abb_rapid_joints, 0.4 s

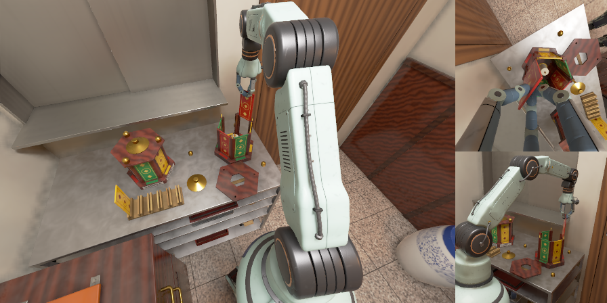R joints 27 36 64 1 75 -134, 540 -277 313, -1 -1 -100, -29 96 -1, 0, tips 0 -11 146, 6 4 146, -5 4 146. Torso joints 310. Base. Head -34 51. Camera 32 168 756, 52 -35 -78, -56 -83 0
MoveAbsJ [27.1,36.4,63.7,1.5,75.4,-134.3], vmax, fine, tool0;
g_MoveTo 0.3;
Set_thumb [0.0,-10.6,146.4];
Set_index [5.6,4.3,145.8];
Set_middle [-5.5,4.0,146.2];
Set_torso [309.9];
Set_base [0.0,0.0,0.0];
Set_head [-34.2,51.5];

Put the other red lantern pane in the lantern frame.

MoveAbsJ [27.0,37.5,67.1,1.5,70.9,-134.3], vmax, fine, tool0;
g_MoveTo 2.6;
Set_thumb [0.0,3.2,139.2];
Set_index [-11.0,-6.3,134.2];
Set_middle [10.4,-6.0,134.3];
Set_base [-0.1,0.0,0.0];
Set_head [-34.0,51.5];
